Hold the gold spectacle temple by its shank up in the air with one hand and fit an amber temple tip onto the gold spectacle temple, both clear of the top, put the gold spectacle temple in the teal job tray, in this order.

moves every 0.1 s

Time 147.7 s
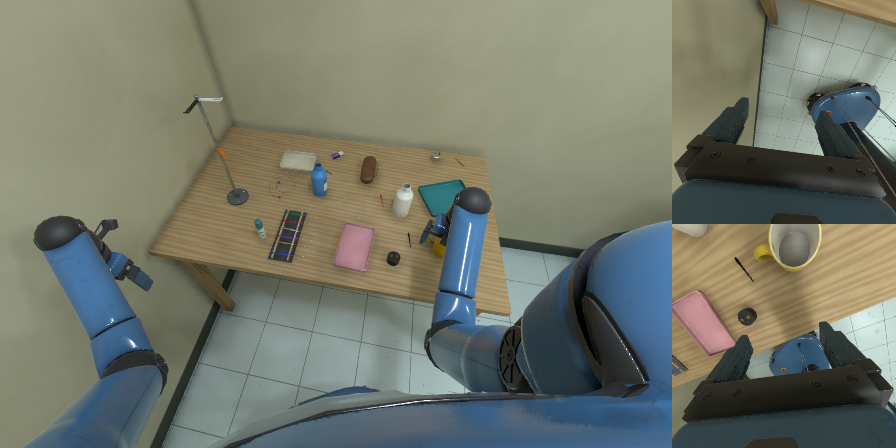C555 R579690362497600509589506455094e559652283 L368679327499600502599502485094e417641265

R500500500500500500460 L500500500500500500460
R499500500499504500460 L506501501501503500460
R497501501498512501460 L515503502502507501460
R495503501498521502500 L527506503502514501500
R492504502497530502500 L538508505502520500460
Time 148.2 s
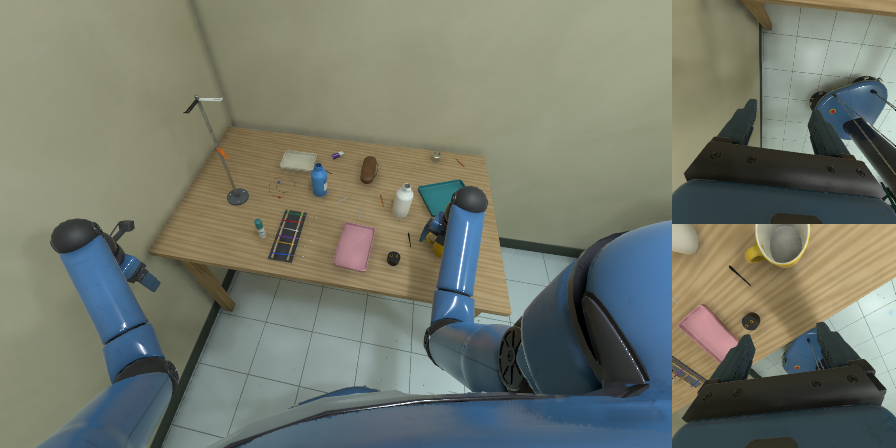C555 R578691362497600507576506435080e559652283 L377681328498600505595503469066e422644263

R491505503495535502460 L545509506502523499460
R491505503495537502467 L547510507501524498472
R490505503495537501500 L547510507501524497500
R490505503495537500500 L547510505500524496500
R490505503495537500500 L548510505500524496500
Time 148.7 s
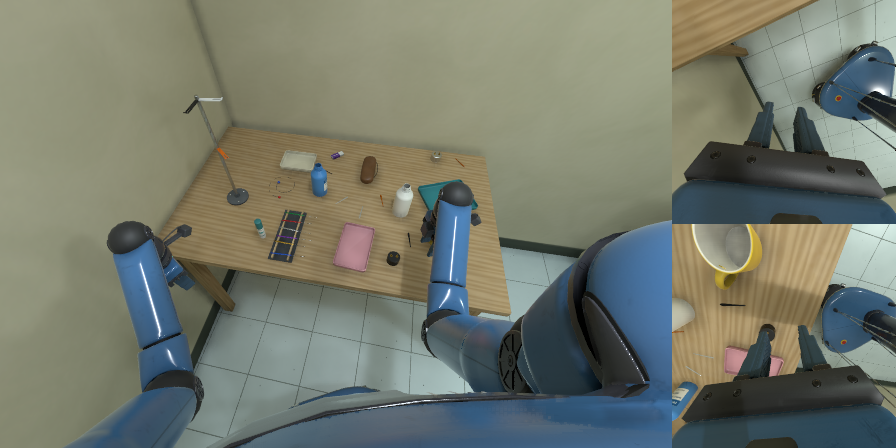C555 R572694364497600499515499401040e558651287 L403686332506600506571500430030e432649259

R490505503495537499500 L548510505500524496500
R491505502495537499500 L548510505500524495500
R491505502496537498500 L548510505500524494500
R490505503495537497500 L547510505500524494500
R490505503495537497500 L547510505500524494500
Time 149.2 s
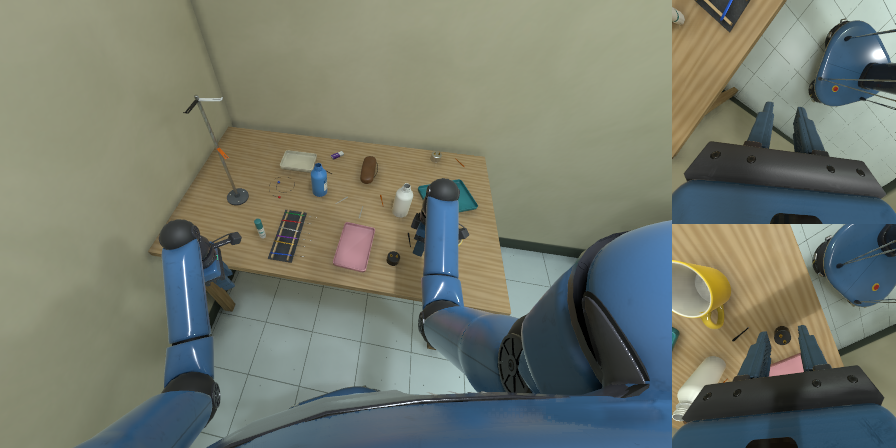C555 R567697365498600492453492412040e557649292 L427692334515599501536496407030e439650258

R490504503495537497500 L548510505500524494500
R490504503495537496500 L548509505499524493500
R491505503496537496500 L547509504499524493500
R491505503496537495500 L547509504499524493500
R490504502495537494500 L547509504501523492500
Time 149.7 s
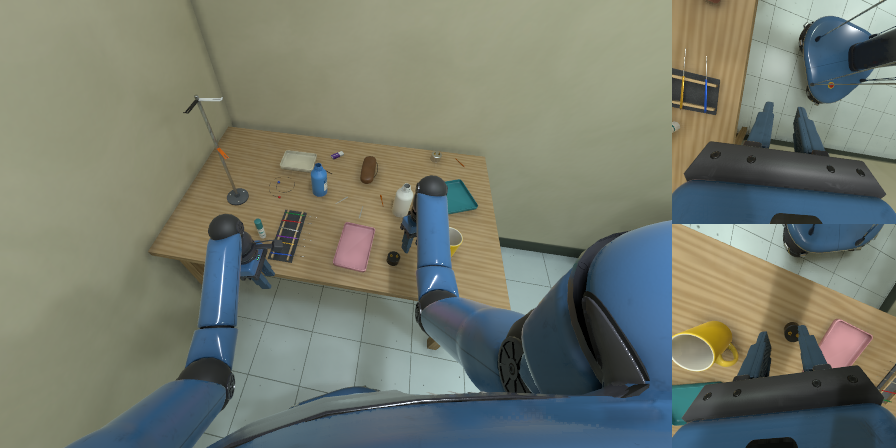C555 R561700367497599484404493472040e555647297 L456698338526596489485493401030e445648264

R490504502495536494500 L547509505503523492500
R492504503496531495500 L539508504503519493500
R494503502497523496500 L529505503503514495500
R496501500498513497500 L517503502502508497500
R499500500500505499500 L506501501
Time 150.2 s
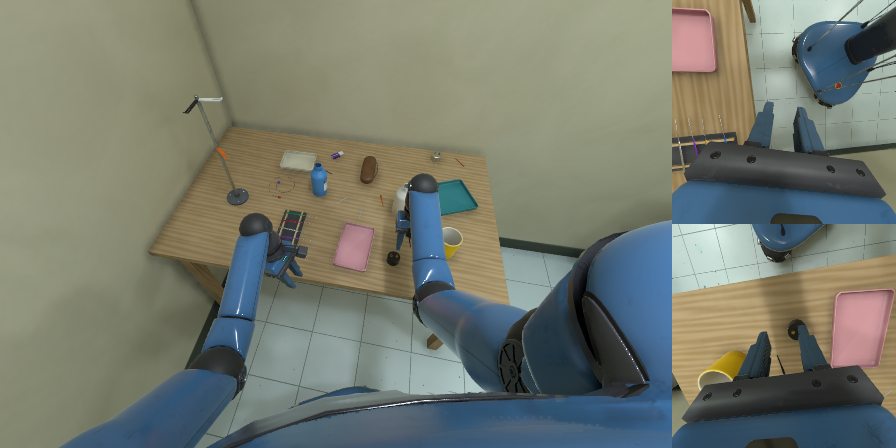C555 R558702368497598479401500514040e554645300 L472701339531594485459499409030e450646268

hold
hold
hold
hold
hold
B503499501
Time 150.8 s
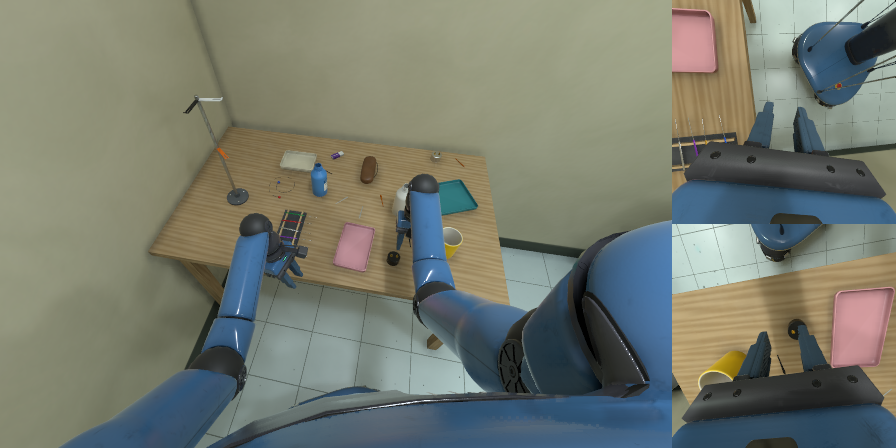C555 R558702368497598480401500515040e554645300 L473701339532594485459500409030e450646268

B507496504
B511494507
R500501502499500500500 B515492509
B519490511
B523487513
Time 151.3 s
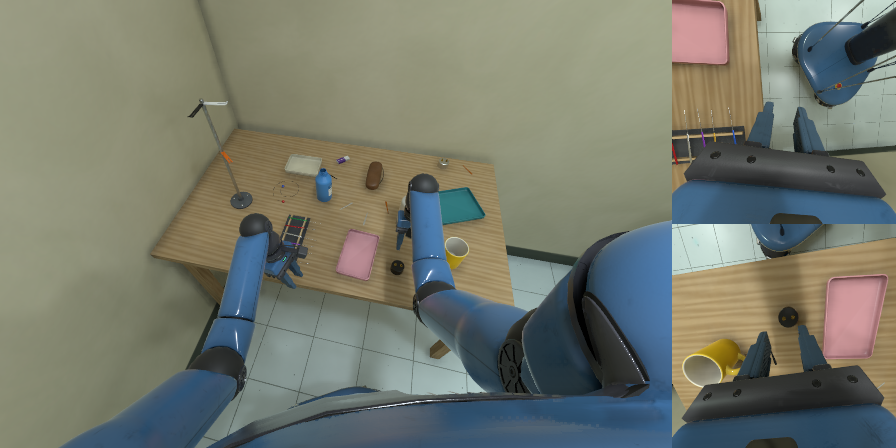C555 R558702368497598479401500515040e554645299 L473701339532594485459500409030e450646267

B526486515
R500500500 B529485516
B531484518
B533483519
B534483520
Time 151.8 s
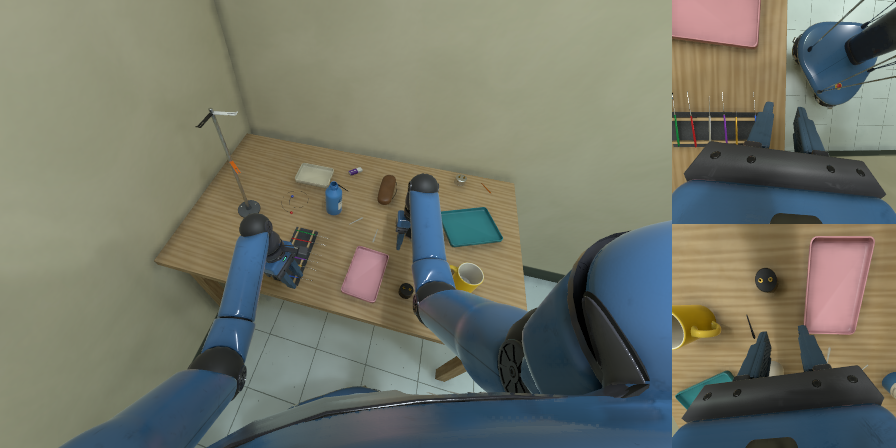C555 R558702368497598479401500515040e554645298 L473701339532594485459500409030e450646267

B534482520
B534482520
B534483519
B532484518
B530484517
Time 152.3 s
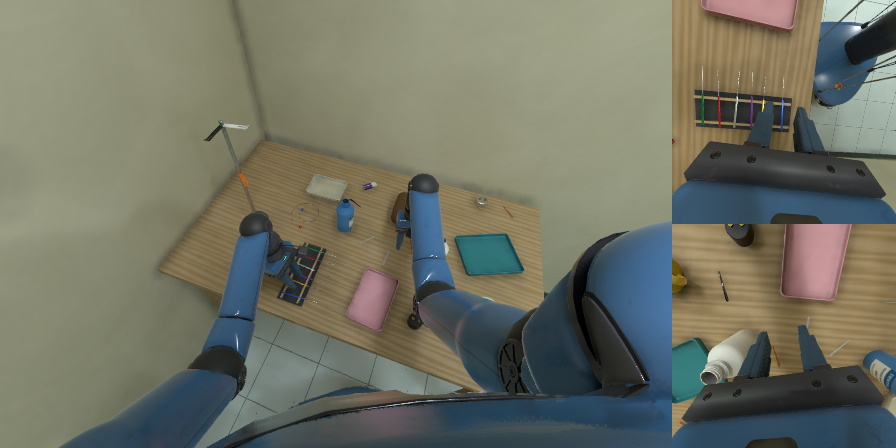C555 R558702368497598479401500515040e554645300 L473701339532594485459500409030e450646268

B528485516
B526487515
L500499499 B522488513
B518490511
B514492508
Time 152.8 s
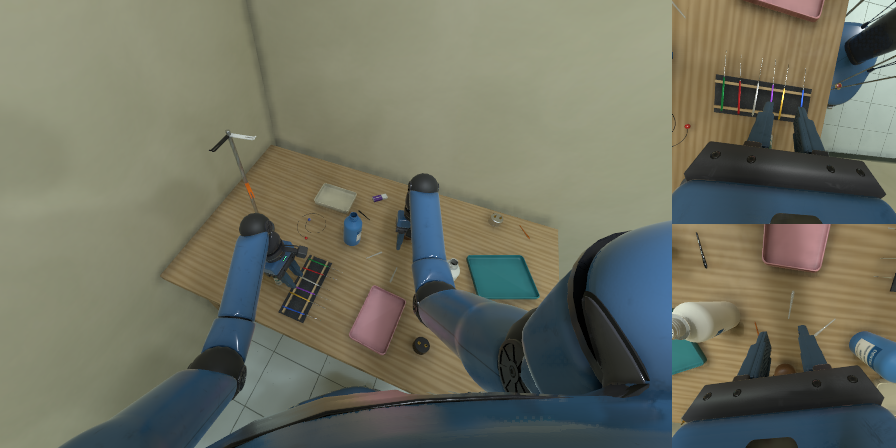C555 R558702368497598479401500515040e554645299 L473701339532594485459499409030e450646267

B510495506
B506497504
hold
hold
hold
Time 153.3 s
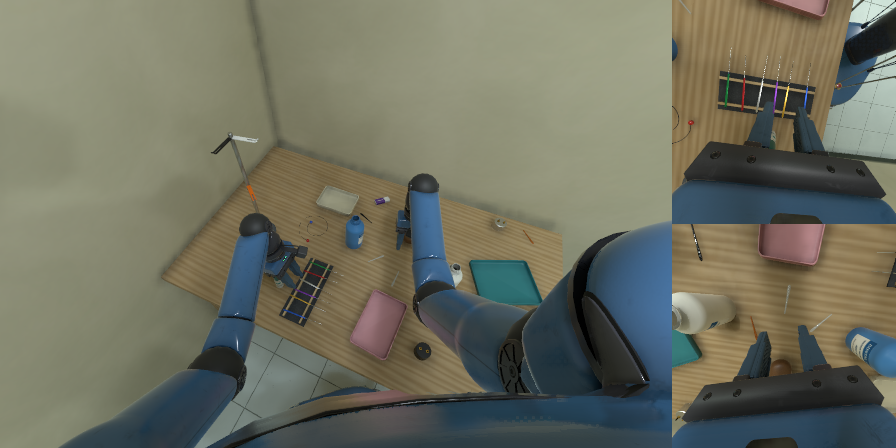C555 R558702368497598479401500515040e554645301 L473701339532594485459500409030e450646268

hold
hold
hold
R500501500 L500501500
R500507500e500507500 L500507500e500507500
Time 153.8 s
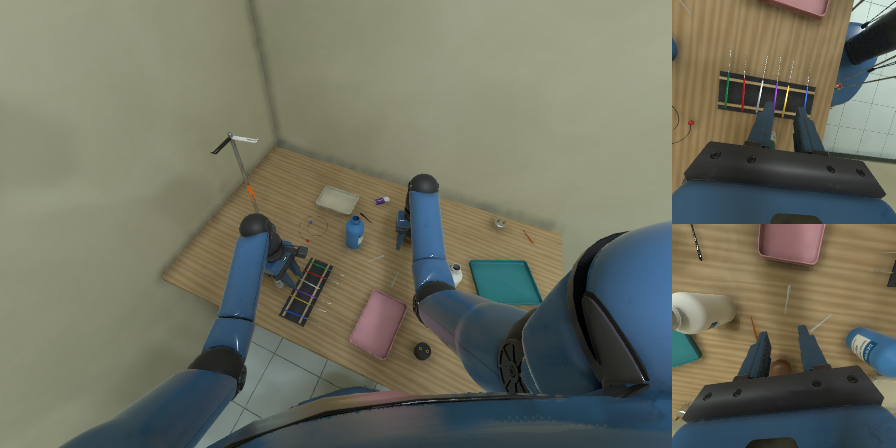C555 R558702368497598479401500515040e554645300 L473701339532594485459500409030e450646268

R500515499e500516500 L500515499e500516500
R500521500e500521500 L500521499e500521500
R500522501e500521500 L500522500e500521500
R500520500e500521500 L500520501e500520500
R500514500e500518500 L500514501e500517500
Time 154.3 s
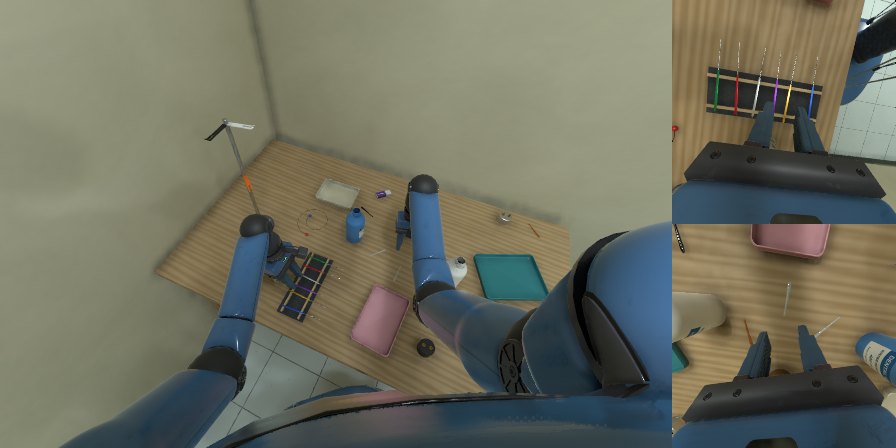C555 R558702368497598479401500515040e554644300 L473702339532594485459499409030e450645268

hold
L500500499
hold
hold
hold
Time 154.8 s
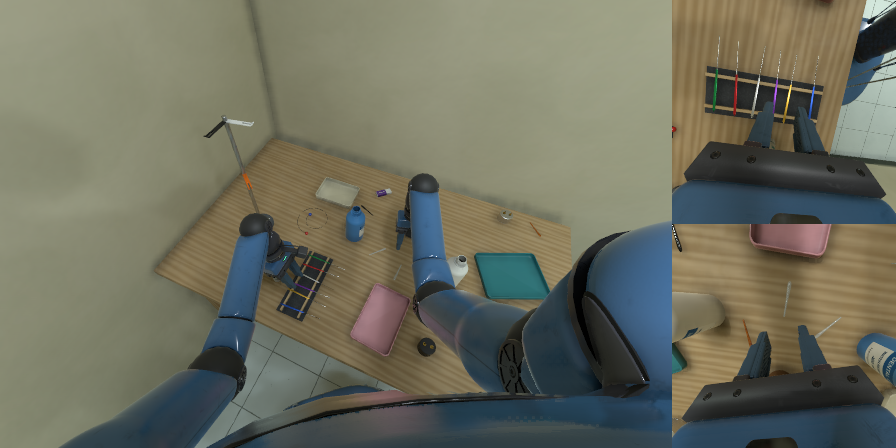C555 R558702368497598479401500515040e554645301 L473701339532594485459500409030e450646268

R508504498499500500480 L502504498500500499490
R517508496498500500500 L504509496499500498500
R528512494496500501500 L507515492499501497500
R537516493494500501500 L510520490499501496500
R537521493495500501500 L510523490498501496500
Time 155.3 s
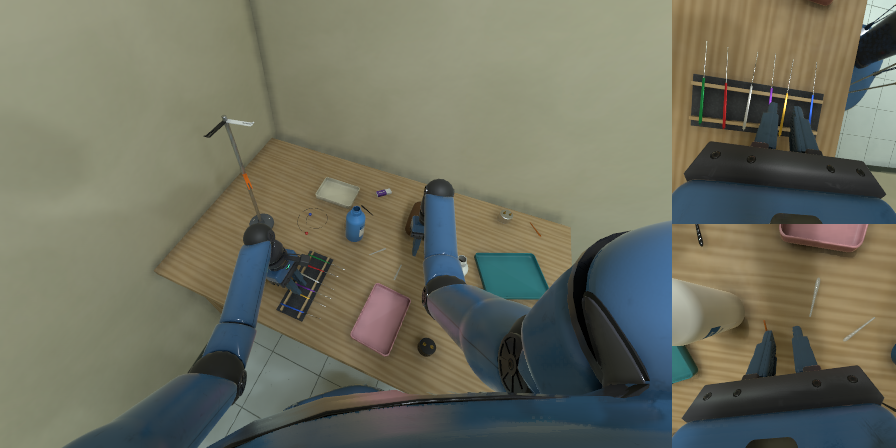C555 R572708366496596472401500515020e559643303 L476709336536592483458500409020e450647267

R531525494496500501500 L509522492498501497500
R518526497 L507519494
R507523499 L504515496
R501517500500499499500 L502511497
R500511499 L502507498
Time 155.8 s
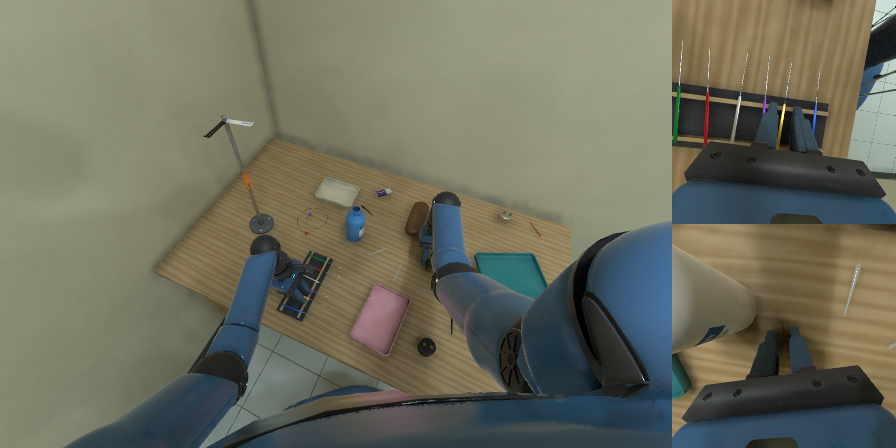C555 R578720364495595469401500515020e564639309 L479718333538591481457499410020e451647266

R500506500 L501504499
R500504500 L501502500
hold
hold
hold
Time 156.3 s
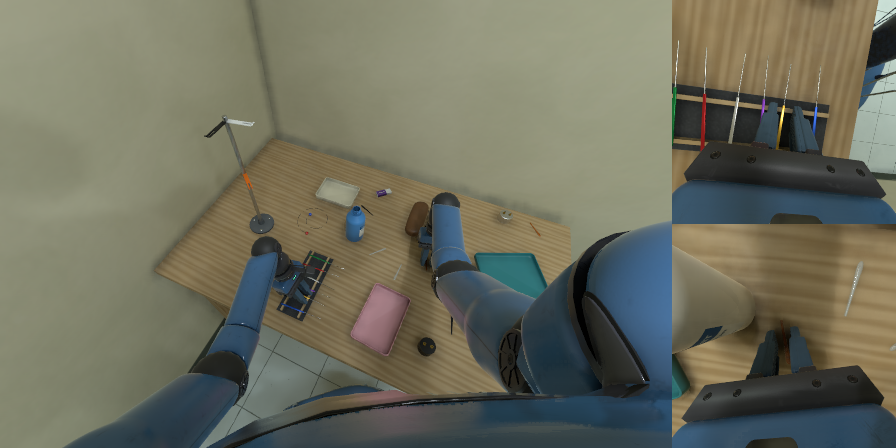C555 R579721365496595469401500514020e564639310 L480719334538591482457500410020e451647267

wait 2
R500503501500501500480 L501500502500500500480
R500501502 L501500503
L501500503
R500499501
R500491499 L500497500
